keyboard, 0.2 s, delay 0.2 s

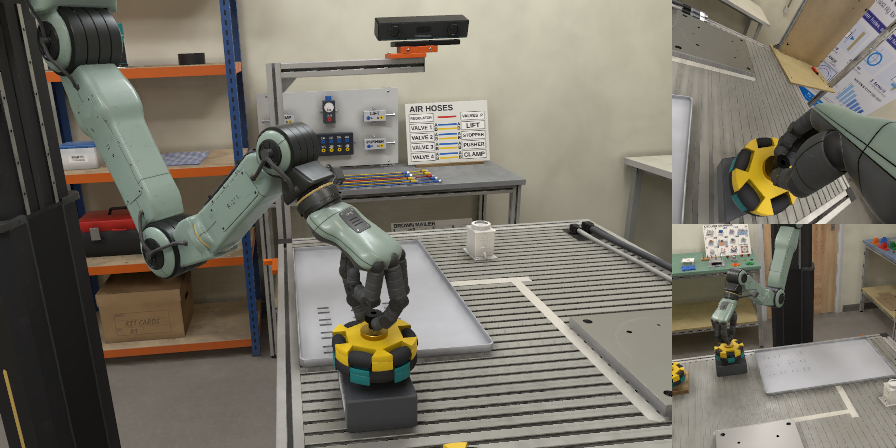R 38 363 719, 0 100 1, 81 0 -59, 15, tips 19 39 149, 30 74 150, 7 73 149, -13 49 71. Base. Camera 517, -1 30 95, 100 4 0

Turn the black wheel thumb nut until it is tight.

> d1 w1 e19 x15 ring 0 2 0
